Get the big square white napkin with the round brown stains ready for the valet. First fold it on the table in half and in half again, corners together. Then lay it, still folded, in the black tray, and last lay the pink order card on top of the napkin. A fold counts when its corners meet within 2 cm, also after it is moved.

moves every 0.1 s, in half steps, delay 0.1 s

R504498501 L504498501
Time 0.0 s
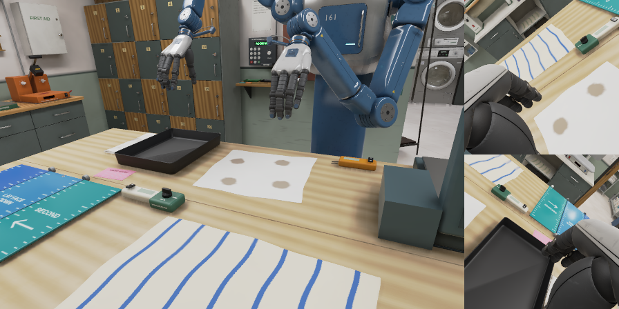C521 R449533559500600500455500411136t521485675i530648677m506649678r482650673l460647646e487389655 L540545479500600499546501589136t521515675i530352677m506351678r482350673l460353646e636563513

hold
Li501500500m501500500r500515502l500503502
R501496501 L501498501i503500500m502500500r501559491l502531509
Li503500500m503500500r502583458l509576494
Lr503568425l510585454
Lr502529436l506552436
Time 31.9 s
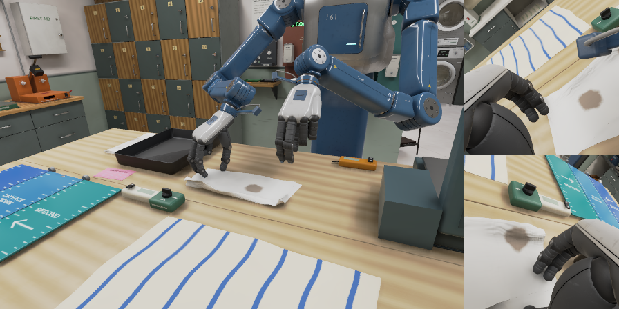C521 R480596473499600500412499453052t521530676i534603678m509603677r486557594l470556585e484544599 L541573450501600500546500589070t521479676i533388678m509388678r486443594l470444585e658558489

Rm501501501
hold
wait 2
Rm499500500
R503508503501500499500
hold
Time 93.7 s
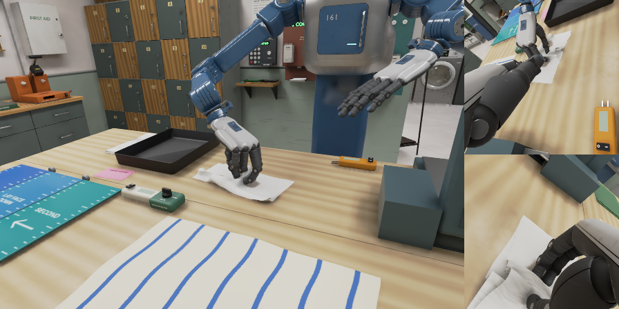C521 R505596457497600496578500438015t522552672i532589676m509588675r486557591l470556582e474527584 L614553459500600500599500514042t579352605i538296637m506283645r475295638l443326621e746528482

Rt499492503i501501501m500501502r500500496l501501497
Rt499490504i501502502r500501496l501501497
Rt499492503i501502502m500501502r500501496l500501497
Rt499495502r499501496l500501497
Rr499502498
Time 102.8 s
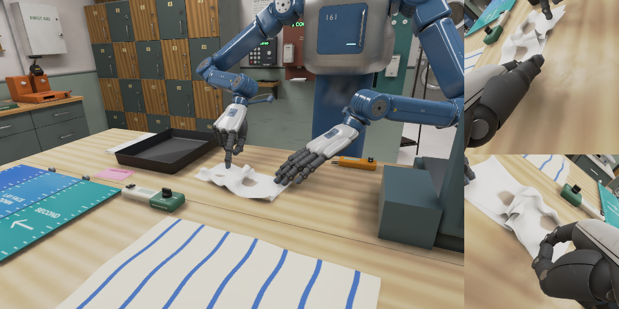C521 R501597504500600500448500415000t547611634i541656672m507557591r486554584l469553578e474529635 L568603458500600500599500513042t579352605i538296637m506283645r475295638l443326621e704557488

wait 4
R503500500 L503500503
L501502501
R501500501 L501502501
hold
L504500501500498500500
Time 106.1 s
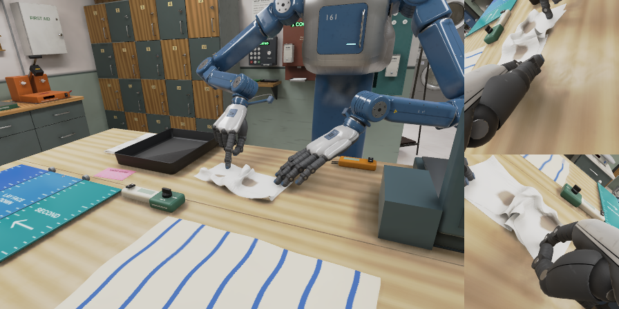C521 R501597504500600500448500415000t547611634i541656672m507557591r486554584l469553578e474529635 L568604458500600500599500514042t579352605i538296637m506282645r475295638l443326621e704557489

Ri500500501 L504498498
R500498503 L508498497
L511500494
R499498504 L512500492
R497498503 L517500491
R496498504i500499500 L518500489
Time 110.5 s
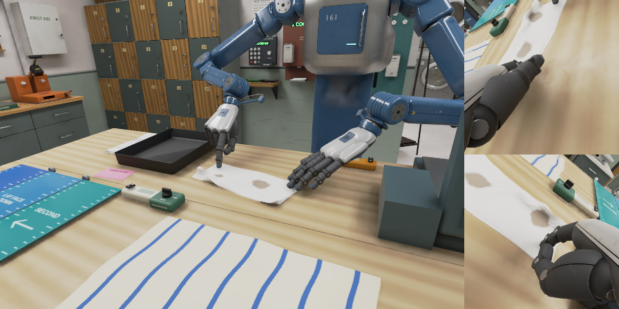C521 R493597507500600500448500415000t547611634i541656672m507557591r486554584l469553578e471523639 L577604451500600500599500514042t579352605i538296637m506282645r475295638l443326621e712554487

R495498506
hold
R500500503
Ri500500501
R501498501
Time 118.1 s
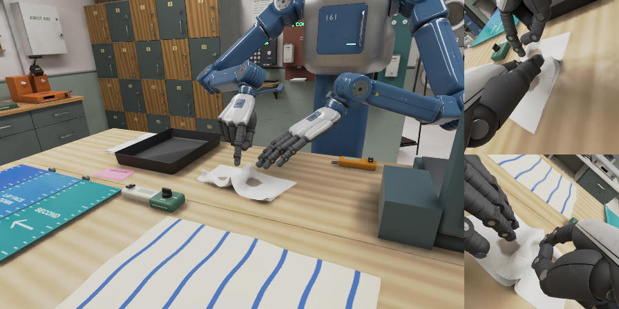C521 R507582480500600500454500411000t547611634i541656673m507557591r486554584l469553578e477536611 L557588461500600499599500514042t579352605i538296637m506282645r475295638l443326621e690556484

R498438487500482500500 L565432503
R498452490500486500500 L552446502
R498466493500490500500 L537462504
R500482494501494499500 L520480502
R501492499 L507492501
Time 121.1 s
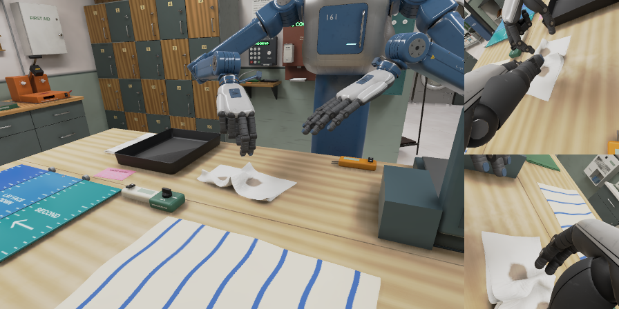C521 R506573467499600500524500403070t522522677i533612678m509614678r486557594l469555585e468523603 L590564460500600500599500514042t579352605i538296637m506282645r475295638l443326621e721544480

R502506480499464499500t500502500i500495500m500495500 L547476499e534484504
R501504482499464499500t500502500i500496500m500497500 L547478499
R502504480499464499500t500503499i500496499m500497499l501500499 L544476499500502500500
R501504482499464499500t500499500i500499500m500499500l501500500 L545476498
R501506482500464500500t499500500 L545478501
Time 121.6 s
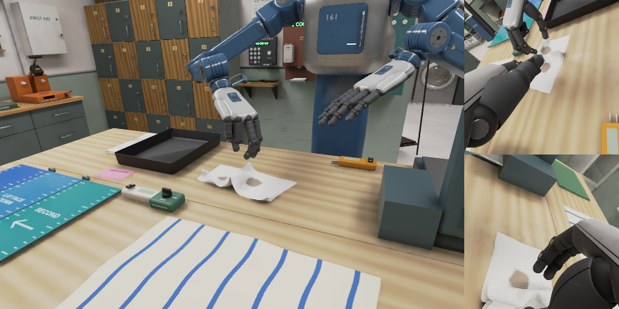C521 R506575461499600498555499416054t522528676i533604678m509604678r486557594l470555584e468521595 L602558459499600500599501513042t579352605i538296637m506282645r475295638l443326621e732538481

R502504480499464501500t500500501 L545478501
R503504481499466501500t500501500 L543478501
R502502483500470500500 L538480500
R499502489500478500500 L530486500
R500500494500486500500 L518490501
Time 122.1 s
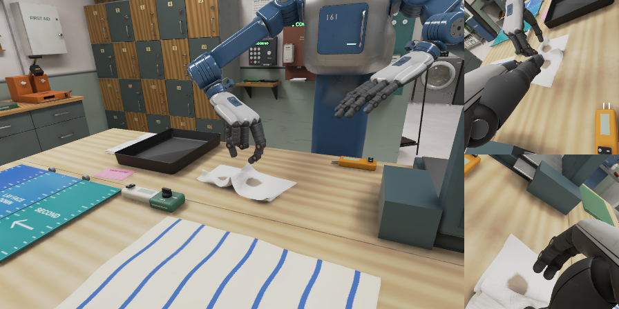C521 R507577456500600497578498437056t521528677i533605678m509605678r486557594l470555585e470521584 L613553459499600500599501513042t579352605i538296637m506282645r475295638l443326621e744531483

R500500500500494500500 L509494502
L503496503
hold
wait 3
L499498501
R497498503
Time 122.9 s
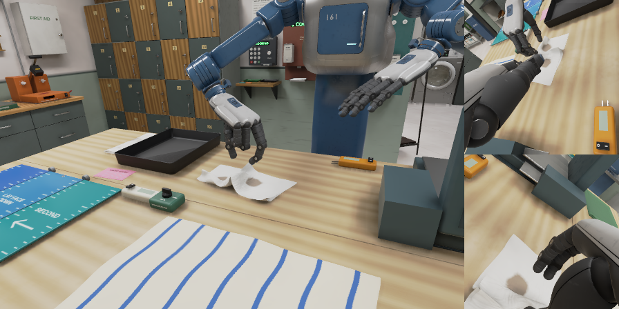C521 R506577456500600497580498441056t521528677i533605678m509605678r486557594l470555585e471521581 L615553459500600500599500513042t579352605i538296637m506282645r475295638l443326621e746529483

hold
hold
hold
R503512503
R503530503499498501500
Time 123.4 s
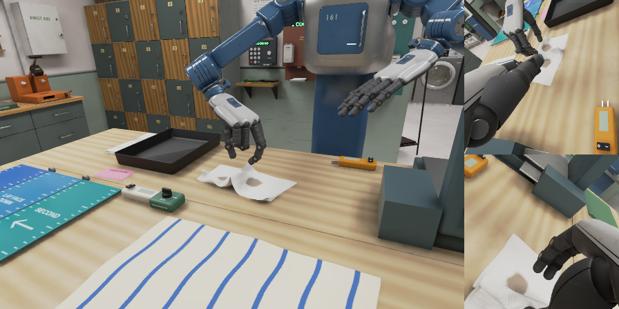C521 R506577456500600497580498441056t521528677i533605678m509605678r486557594l470555585e471521581 L614553459500600500599500513042t579352605i538296637m506282645r475295638l443326621e746529483

R503540503e508510494
R502538504500498500500
R502538504500498500500
R502540504
R502536504499498501500
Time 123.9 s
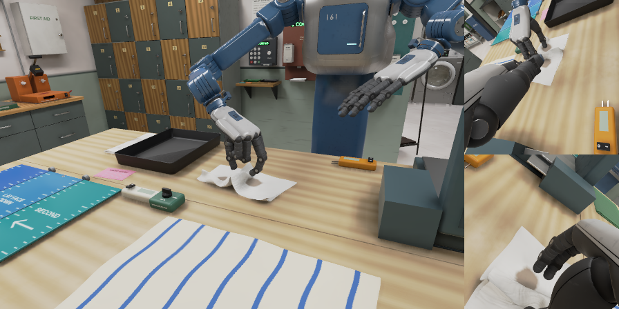C521 R507588456500600497582499442056t521528677i533605678m509605678r486557594l470555585e473524581 L614553459500600500599500513042t579352605i538296637m506282645r475295638l443326621e746529483

R502532504
R503518503
hold
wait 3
Rt500503500i500495500m500496500
Rt500507500i500492500m500493500
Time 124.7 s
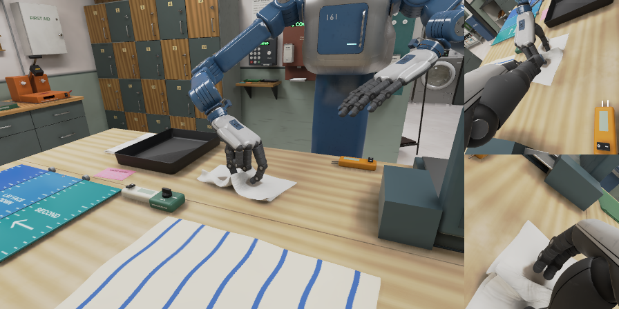C521 R507594456499600497582499443056t521528677i533605678m509605678r486557594l470555585e474527581 L614553459500600500599500513042t579352605i538296637m506282645r475295638l443326621e746529483

Rt500510500i500490500m500490500 L500498503
Rt500511500i500490500m500490500
Rt500510500i500489500m500489500
Rt500510500i500493500m500489500
Rt500505500i500493500m500495500
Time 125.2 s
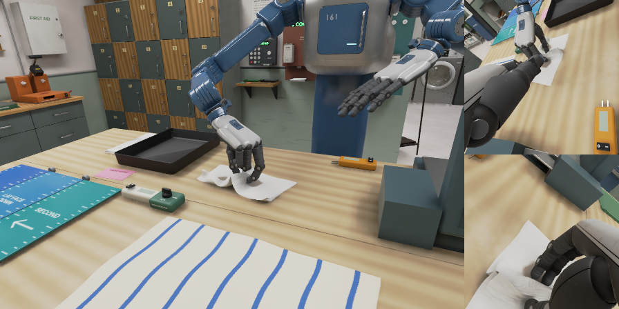C521 R507594456499600497582499443028t521541677i533590679m509591678r486557594l470555585e474527581 L614553459500600500599500513042t579352605i538296637m506282645r475295638l443326621e746529483

Rt500503500m500496500
Rt500500499i500498499
Rt501514496i499493497m500492497r500500498l500501498
Rt502525491i498487495m499487494r500500496l501500496
Rt502526491i498487496m499488494r500500496l501501496
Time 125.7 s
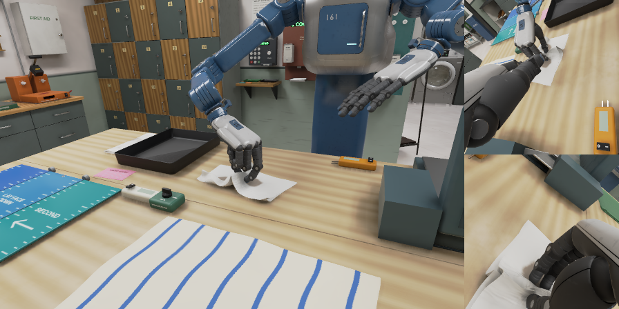C521 R507594456499600497582499443011t522550675i533582677m509582677r486557593l470555584e474527581 L614553459500600500599500513042t579352605i538296637m506282645r475295638l443326621e746529483

Rt502516494i499492497m499493497r500500496l501501496
Rt501513496i499493498m500495498r500500496l501501496
Rt501509497i499495498m500496499r500501496
Rt500505499i500496500m500498500r500501496l500501497
Rt500502500i500497500m500499500r500501496l500501497
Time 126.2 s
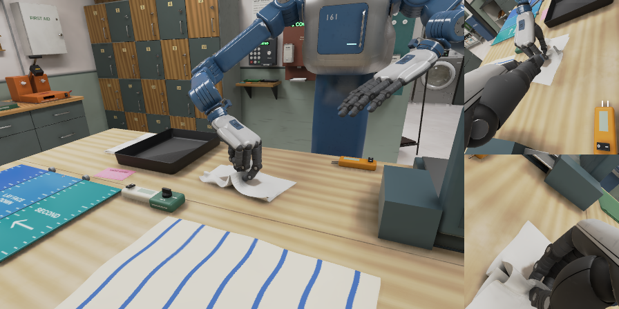C521 R507594456499600497582499443000t522558674i533579677m509577676r486557586l470557578e474527581 L614553459500600500599500513042t579352605i538296637m506282645r475295638l443326621e746529483

Rt500500501i500498500r499501496l500501497
Rt499499501m500500501r499501497l500501497
Rt499498501i500499500r499502498l500501499
Rr500501501l500500501
Rr500500503l501499503
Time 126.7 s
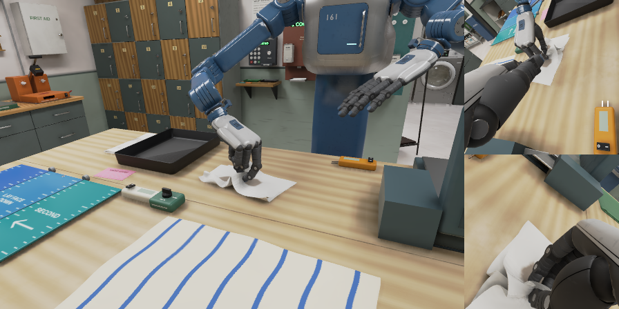C521 R507594456499600497582499443001t522555676i533578677m509577677r486559581l469558573e474527581 L614553459500600500599500513042t579352605i538296637m506282645r475295638l443326621e746529483

Rt500499500r500499505l501498504
Rt500499500r500499503
Rt500494501i500506501m501506501r500500503l500499502
Rt500485501i501516501m501516501r500498504l500500502
Rt500481500i500518500m500520500r500497505l500500502
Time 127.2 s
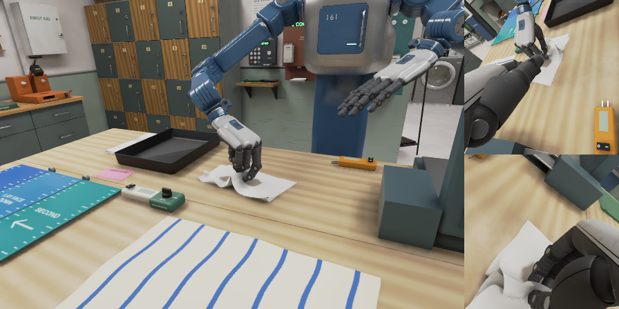C521 R507594456499600497582499443005t522553676i533579678m509579677r486558586l469556578e474527581 L614553459500600500599500513042t579352605i538296637m506282645r475295638l443326621e746529483

Rt500486500i500515500m500515500r500498504l501500502
Rr500500503l501500502
Rr500501502l500500502
Rt500499500r500501502l500500502
Rl500500502
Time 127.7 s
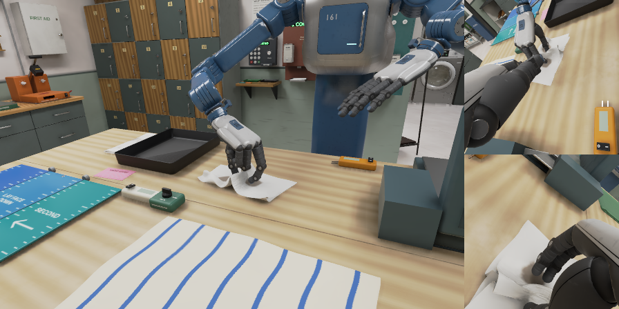C521 R507594456499600497582499443044t521534677i534599678m509599678r486556593l469556582e474527581 L614553459500600500599500513042t579352605i538296637m506282645r475295638l443326621e746529483

Rl501500502
hold
Rl501499501
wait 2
R500480500
R500460503
R499448504500504500500 L497498503
R499448510500508500500 L493498502
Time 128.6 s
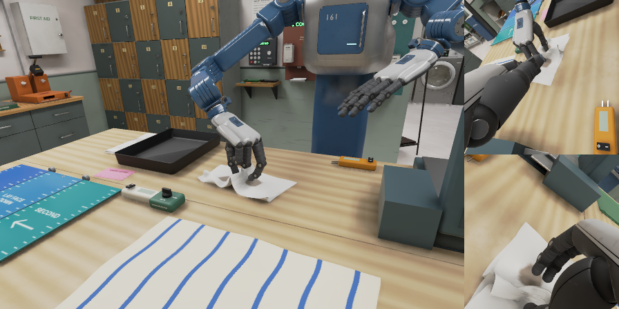C521 R507590456499600497582499443044t521534676i534599678m509599678r486557594l470555584e474525581 L614553459500600500599500513042t579352605i538296637m506282645r475295638l443326621e746529483

R494442524500518500500 L483506501
R492438539500528500500 L473512497
R491456540501534499500 L471518496500502500500
R493480534501536499500 L474520496500504500500
R496496531501536499500 L476524494500506500500
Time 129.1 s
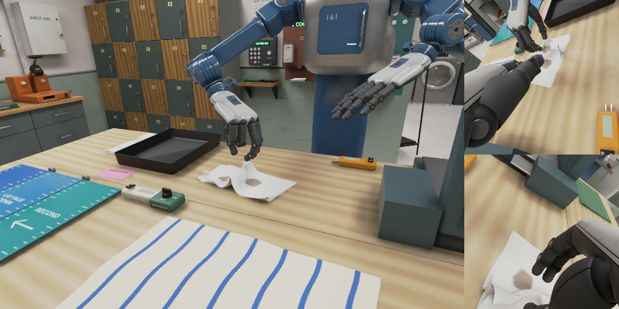C521 R505576463498600497569499428044t521534676i534599678m509599678r486557594l470555584e468520592 L609555458500600500599500513042t579352605i538296637m506282645r475295638l443326621e740533481

R499498534501536499500e488492546 L474528490499506501500
R498498538500536500500 L473530491499506501500
R495500541500536500500 L471532493499506501500
R495502541500536500500 L470532492499506501500
R495502541500536500500 L470532489497506500500
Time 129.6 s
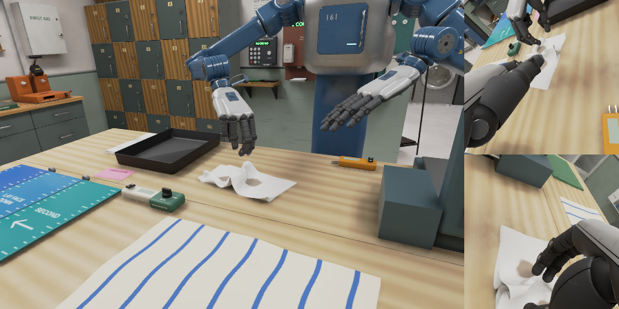C521 R504576472498600498541499409044t521534676i534599678m509599678r486557594l470555584e465518606 L602563455500600501600500507042t579352605i538296637m506282645r475295638l443326621e733537480

R496502540501536499500 L470532489497506500500
R498502541501536499500 L471532490499506501500
R498502541500536500500 L471532490
R496500540501536501500 L471532490499504501500
R496500540503536500500 L470532492499506501500
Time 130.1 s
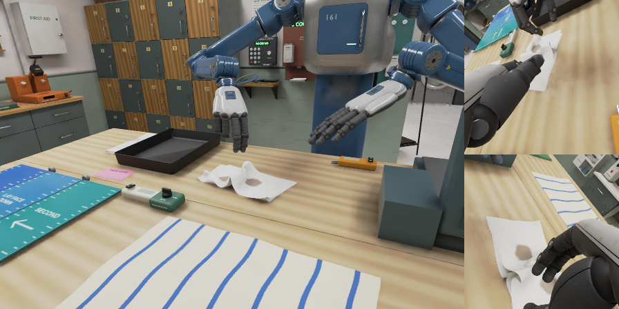C521 R502577482499600499508499400044t521534676i534599678m509599678r486557594l470555584e465518619 L593572452500600500600500502042t579352605i538296637m506282645r475295638l443326621e724542479

R496502540503536500500 L470532489499506501500
R496504540501536501500 L471532490499506501500
R496502540501536501500 L471532490499506501500
R495500541501536501500 L471530490499506501500
R496502540503536500500 L471530490499506501500
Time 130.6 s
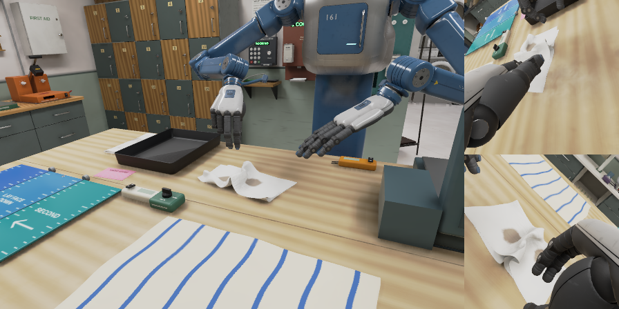C521 R501578493500600499474499403044t521534676i534599678m509599678r486557594l470555584e467520627 L584582450500600500600500496042t579352605i538296637m506282645r475295638l443326621e716545478

R497502536503532500500 L474526490499504501500
R499502531503526500500e507510501 L480524492499504501500
R500500521504518501500e501506496 L487516496
R501500514503512503500 L493510499
L499502499
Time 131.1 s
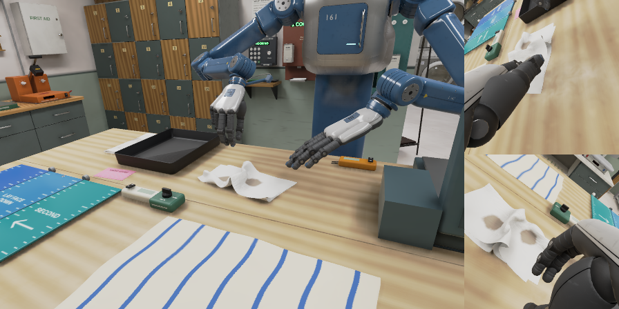C521 R500578501501600499449500414044t521534676i534599678m509599678r486557594l470555584e469522632 L578589447501600500600499492042t579352605i538296637m506282645r475295638l443326621e709547478

hold
hold
hold
hold
R504498501 L504498501
hold
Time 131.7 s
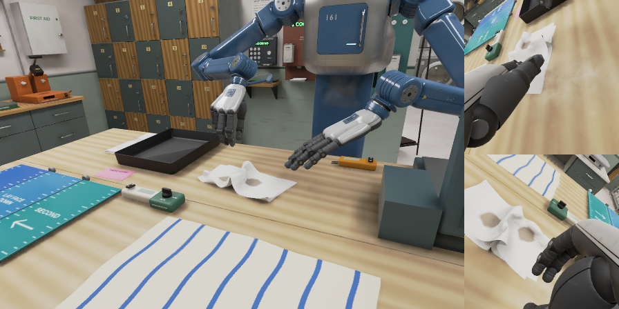C521 R500578502500600500447500415044t521534676i534599678m509599678r486557594l470555584e469523631 L577589447500600499600500492042t579352605i538296637m506282645r475295638l443326621e709547478

hold
hold
Rt506502501i501507500m500502500
Rt541522496i502532500m500517504r500499507l500500502
Rt567550479i503565489m500561502r497514549l500499519
Rt563574455i503586465m498590486r490573576l490530557
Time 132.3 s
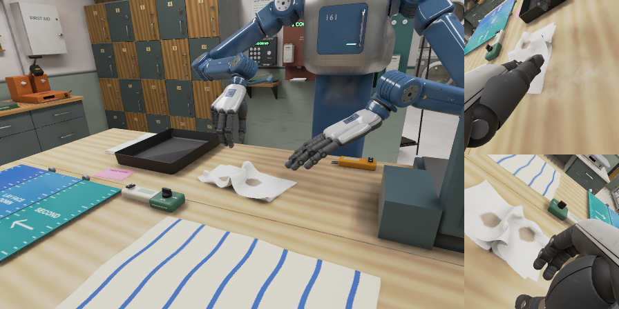C521 R500579502500600500447500415050t550546676i535622679m509612681r486555600l470555586e469523631 L577589447500600499600500492042t579352605i538296637m506282645r475295638l443326621e709547478

Rt524583440i501561467m497584469r489636541l473591552
Rt488567448i500529478m497547473r493621497l472613512
Rt481535473i500512488r500564474l484576482
Rt488509496i501505495m499501499r501515489l499519489
Rt500492510i502492508m500462522r501490507l501501499
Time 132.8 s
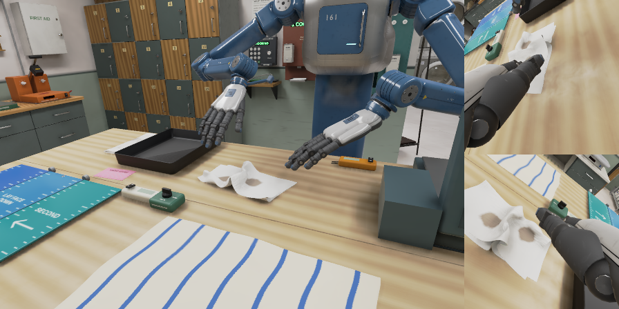C521 R500578502500600500447500415038t583646605i537701641m506709653r476696648l443666629e469523631 L577589447500600499600500492042t579352605i538296637m506282645r475295638l443326621e709547478

Rt492483520i503479519m501387517r504423524l503474515
Rt479476523i503463527m501357458r509367485l516414507
Rt466478517i502472518m501400419r509382428l524393462
Rt475485506m501466432r507443421l518428432
Rt486492501i500490505l510479449
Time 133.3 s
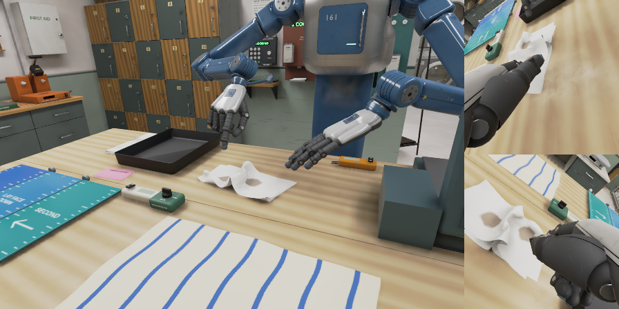C521 R500579502500600500447500415000t553619634i541664669m507556609r486553611l463557616e469523631 L577589447500600499600500492042t579352605i538296637m506282645r475295638l443326621e709547478

Rt497497499m500500490l503501479
Rt500496501m500502493r500502492l501501493 L503498500
R503512500 L497510500
R503536500 L486528501
R503552503t499499500 L479542502
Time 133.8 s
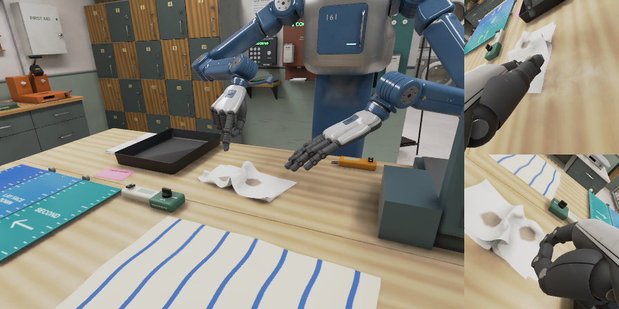C521 R500580502500600500447500415000t547611634i541656673m508557591r486553584l469553577e469523631 L577591447500600500600500492042t579352605i538296637m506282645r475295638l443326621e708548478

R502556504 L477544501
R501546501 L485538502
R504536501 L493530502
R503528503 L497522500
R503526503 L501522501
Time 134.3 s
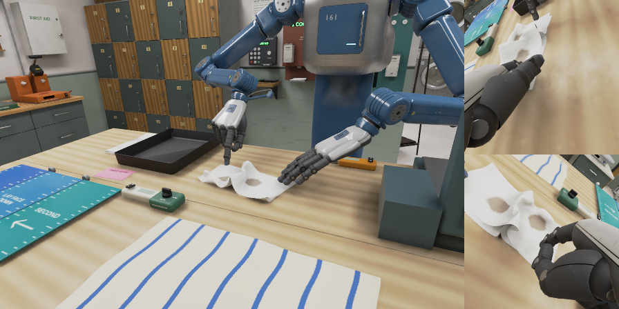C521 R500593502500600501447500415000t546611634i541656673m508557591r486554583l469553577e473528632 L572601447500600500600500492042t579352605i538296637m506282645r475295638l443326621e704551480

R501522501 L501516501
hold
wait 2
Ri499500500
hold
Ri499499499 Lm500501501
